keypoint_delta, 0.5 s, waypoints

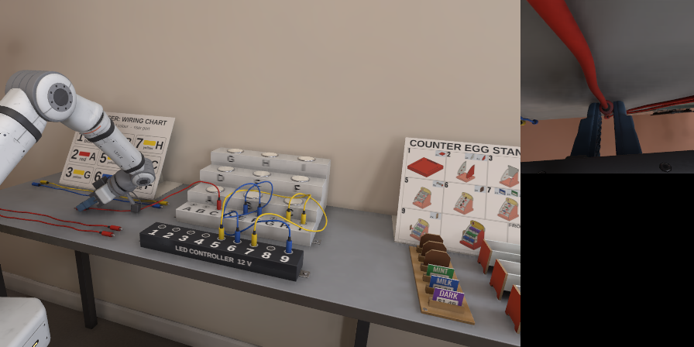R -536 412 963, -85 52 0, 0 0 -100, 12. Base. Camera 427, 1 29 96, 100 -3 0

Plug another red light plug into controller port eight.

R518435489511516485513518508 B500500500
